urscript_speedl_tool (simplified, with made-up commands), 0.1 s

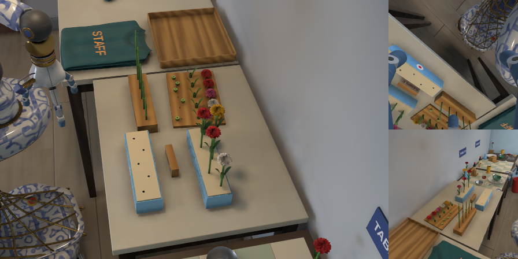R -343 906 960, 0 100 0, -44 0 90, 136, tips 0 -76 147, 66 38 147, -66 38 147. Base. Camera 1225, 3 72 70, 100 -4 0

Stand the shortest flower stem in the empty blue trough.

speedl(in_tool([0.000, 0.000, 0.000, 0.00, 0.00, 0.00]), a=5)
rq_move(41)
set_thumb([0.000, 0.027, -0.007])
set_index([-0.039, -0.018, -0.006])
set_middle([0.039, -0.018, -0.006])
set_base([0.000, 0.000, 0.00])
